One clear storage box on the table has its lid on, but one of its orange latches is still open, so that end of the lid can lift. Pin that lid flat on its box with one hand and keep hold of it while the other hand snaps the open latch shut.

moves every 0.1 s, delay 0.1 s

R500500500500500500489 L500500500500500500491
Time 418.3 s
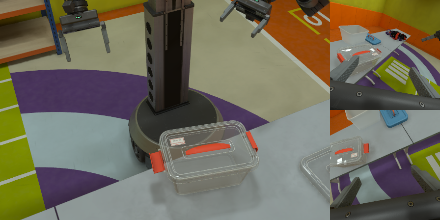C547 R444676471522577440404507473110e386592547 L561674507438524425422489561110e650692583

R504504495500497500500 L498504494501499499500
R509511486499492499472 L495511484503496498478
R514518476498486499500 L491518473505494497500
R518524469497483498479 L487524466506492496487
R520526467497481498500 L486527463506491495500
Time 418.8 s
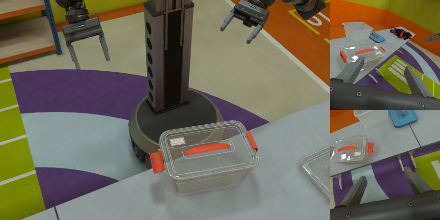C547 R449681464531576442409508460076e384599542 L558679499444530423418489556082e646693578

R521525467496480498479 L487528463507491495486
R522524468496480499500 L488527463507491495500
R522525468496480498479 L488526463506491495487
R521526468497480498500 L487527463506491495500
R520525468497481498479 L487527463507490495487
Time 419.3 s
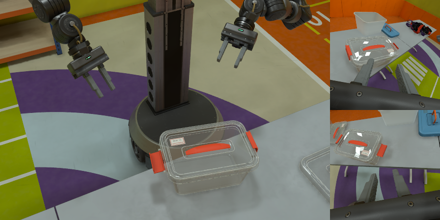C547 R459695447553571453429507430030e384623526 L551693480459543419409491541049e630696566

R520525468496481499500 L487526464507490495500
R520525468496481499484 L488526464507490495489
R520525468497481499500 L489527464506491496500
R521525469497480498500 L488527464506491496500
R521525470497481498500 L489525465506491495500
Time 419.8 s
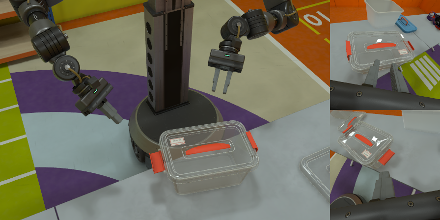C547 R469708431568567471457504410000e395652510 L544707461476556420403495525025e614694554

R518524472497482499500 L489523467506491495500
R515520476497485500500 L491520472505493496500
R512515480497488500500 L493515478504494497500
R507509487498492500500 L497509486
R503503494 L498503495
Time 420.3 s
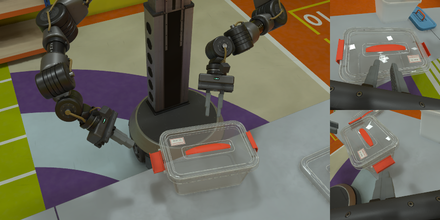C547 R478719418576564488484501401000e420660489 L539717446490564424401500512025e598687544

L500500500500499500500
hold
hold
hold
hold
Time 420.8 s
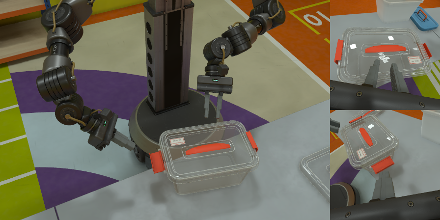C547 R478719418576564489485500401000e425658486 L539718446491564424401500511025e596685543

L501500500
L501500500
hold
hold
R501502500 L500501498
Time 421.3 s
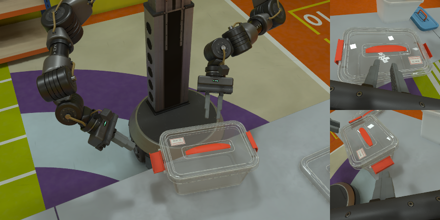C547 R478719417576564489485500401000e425658486 L539718445491564424401500511025e596685543

R504514500 L499506489
R508528499e510508498 L498512480
R513541498e515512497 L498519476
R517546497e522516495 L497524478
R522540497 L499523487
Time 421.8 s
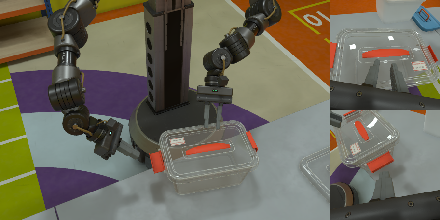C547 R482732417576564489486500401000e428661485 L539724437491564424401500511025e591682541

R524530496 L501518495
R521520497e520510497 L502512500
R515512498e511505499 L500509502
R507506499e505503500 L500509502
Re502502501
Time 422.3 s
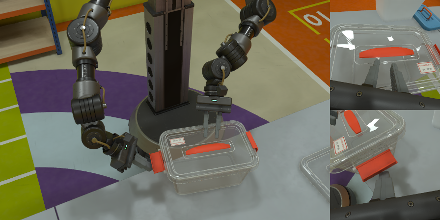C547 R492743416576564489486500401000e440668482 L538730435491563423401500511025e586681540

L502509499
hold
hold
L502509501
hold
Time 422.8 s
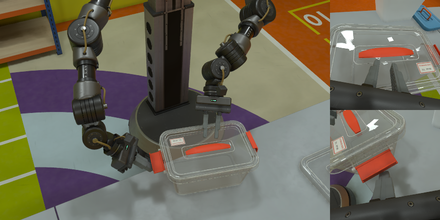C547 R492744416576564489485500401000e441668482 L538730435491563423401500511025e586681540

R500502498
hold
hold
hold
R499492498
R499483498
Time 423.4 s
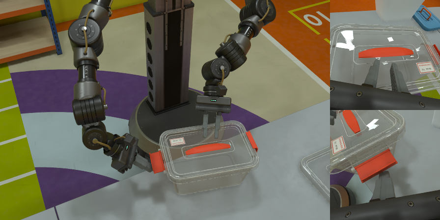C547 R492744415576564489485500401000e442668482 L538730435491563423401500511025e586682540

R501478498
R506480500
R510485501
R512490501
R512494502
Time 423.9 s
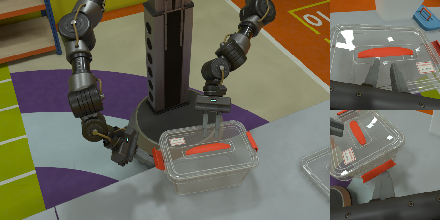C547 R493735415576564489485500401000e435664483 L538730435491563423401500511025e586682540

R510497501
R506499500
hold
R501501499
hold
hold
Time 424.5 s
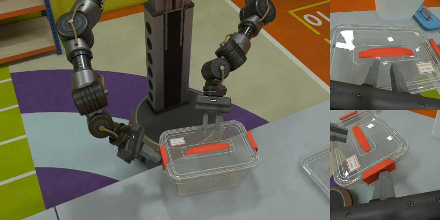C547 R497733416576564489485500401000e434663483 L538730435491563423401500511025e586682540

hold
hold
R502502499
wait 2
R491493498500501500500 L502497500502501500500
R481483499500503499533 L502484503501503500537
R475469506499508497500 L503470512498506501500
R477458517498511495540 L504464527496509501540e542513512
R479451523498512495540 L507468536495511501540
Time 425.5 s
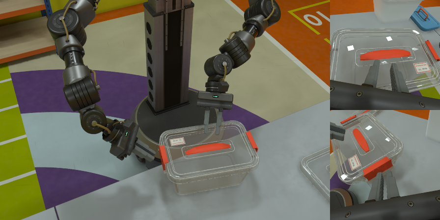C547 R492727416576563485480500402016e424662487 L538724437488563423401500516025e592682540

R484454523498511495540 L508474538495510501540
R488464518499510496540 L508483531496508501540
R491475512500507496540 L505489523497507501540
R495486506500504497537 L502494513498504500527
L501498505500502500500
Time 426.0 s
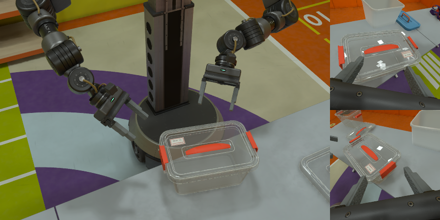C547 R483706426576557469462500407088e401654503 L542712453475556421405500531097e611688548

L500500500
hold
L500500500
hold
R500500501
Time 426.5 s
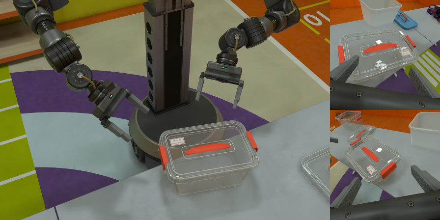C547 R483705427577556468461500408110e400654504 L542711454473556422405500532110e612689549

R499499502 L500500501
L500500501
R500499501
hold
L500500501
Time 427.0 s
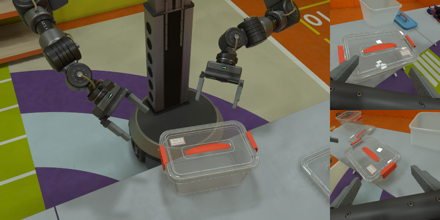C547 R483705427577556468461500408110e399653505 L542711454473556422405500532110e612689549

hold
hold
hold
hold
hold
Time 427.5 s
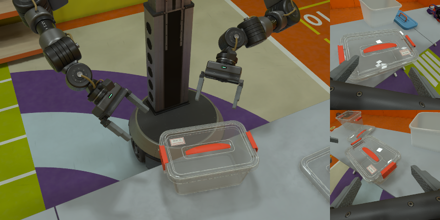C547 R483705427577556468461500408110e399653505 L542711455473556422405500532110e612689549

done
